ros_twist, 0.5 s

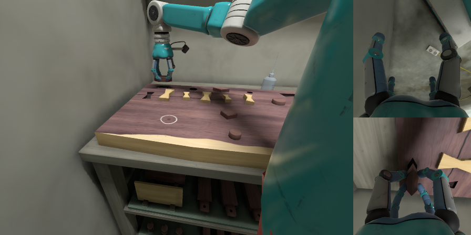R 544 -514 883, 0 -1 -100, 20 98 -1, 31, tips 0 -22 122, 23 0 122, 0 22 123, -23 0 122. L 44 375 378, 0 0 -100, 0 -100 0, 126, tips 0 73 123, 73 0 123, 0 -73 123, -73 0 123. Base. Head -52 30. Camera 132 -71 1039, 53 -68 -50, -79 -61 0

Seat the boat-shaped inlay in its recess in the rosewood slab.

right_twist: {linear: {x: 0.000, y: -0.004, z: -0.039}, angular: {x: 0.01, y: 0.01, z: 0.03}}
right_gripper: {position: 0.016}
right_thumb: {thumb_x: 0.000, thumb_y: 0.000, thumb_z: 0.000}
right_index: {index_x: 0.000, index_y: 0.000, index_z: 0.000}
right_middle: {middle_x: 0.000, middle_y: 0.000, middle_z: 0.000}
right_ring: {ring_x: 0.000, ring_y: 0.000, ring_z: 0.000}
left_twist: {linear: {x: 0.000, y: 0.000, z: 0.000}, angular: {x: 0.00, y: 0.00, z: 0.00}}
left_gripper: {position: 0.126}
left_thumb: {thumb_x: 0.000, thumb_y: 0.000, thumb_z: 0.000}
left_index: {index_x: 0.000, index_y: 0.000, index_z: 0.000}
left_middle: {middle_x: 0.000, middle_y: 0.000, middle_z: 0.000}
left_ring: {ring_x: 0.000, ring_y: 0.000, ring_z: 0.000}
cmd_vel: {linear: {x: 0.000, y: 0.000}, angular: {z: 0.000}}
head: {pan: 0.00, tilt: 0.00}
